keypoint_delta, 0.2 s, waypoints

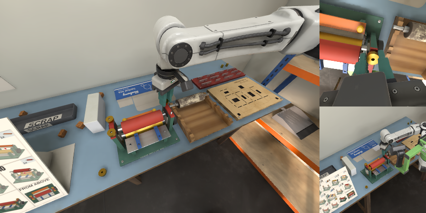R 23 314 297, 0 100 0, 70 0 71, 24. Base. Head -25 50. Camera 477, 0 76 64, 100 0 0

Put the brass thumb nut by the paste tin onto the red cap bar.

R500501500511501526488500475 B500500500
